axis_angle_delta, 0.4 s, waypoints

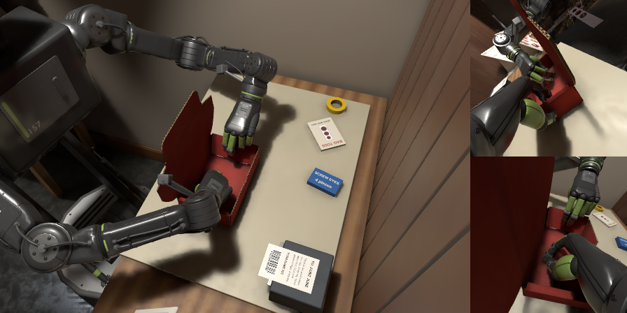R 437 103 27, -40 1 -92, -6 100 3, 0, tips 13 55 116, 22 54 123, 8 77 121, -10 42 58, -22 41 53. L 439 257 57, 2 -18 -98, -13 97 -19, 17, tips 16 -33 123, 24 -65 125, 6 -64 123, -10 -41 62, -22 -40 56. Base. Camera 809 -257 895, -34 47 -81, 84 54 -3

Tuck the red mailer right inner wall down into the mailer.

right position: -0.1 -0.4 -1.4; rotation: -0.97 0.21 -0.15 1.9; thumb: 0.4 0.5 -0.2; index: 0.0 -0.8 -0.3; middle: -0.2 0.3 0.4; ring: 0.0 0.0 -0.3; little: 0.0 0.1 -0.1
left position: 0.0 0.0 -0.4; rotation: -0.88 -0.35 0.32 0.1; gripper: 0.0; thumb: 0.1 -1.5 -0.5; index: -0.1 0.9 -0.2; middle: 0.0 0.5 -0.1; ring: 0.0 0.0 0.0; little: 0.0 0.0 0.0
